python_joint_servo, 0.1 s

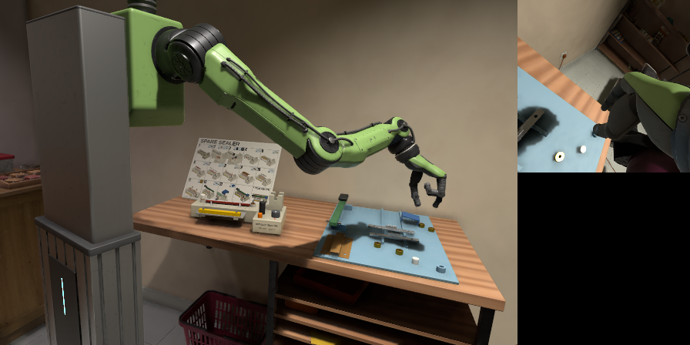R joints 33 40 65 -81 52, 547 -586 994, -4 -7 -100, 35 -94 5, 17, tips 15 24 125, 15 69 126, 7 43 74, -10 40 66. Torso joints 804. Base. Camera -435 -714 1235, 79 58 -20, 60 -80 4
arm.servo_j([0.579, 0.694, 1.140, -1.412, 0.899])
arm.gripper.move(0.017)
arm.move_thumb(0.015, 0.024, 0.125)
arm.move_index(0.015, 0.069, 0.126)
arm.move_middle(0.007, 0.043, 0.074)
arm.move_ring(-0.010, 0.040, 0.066)
torso.move(0.804)
base.move(0.000, 0.000, 0.000)

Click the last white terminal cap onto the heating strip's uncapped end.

arm.servo_j([0.567, 0.695, 1.141, -1.411, 0.916])
arm.gripper.move(0.016)
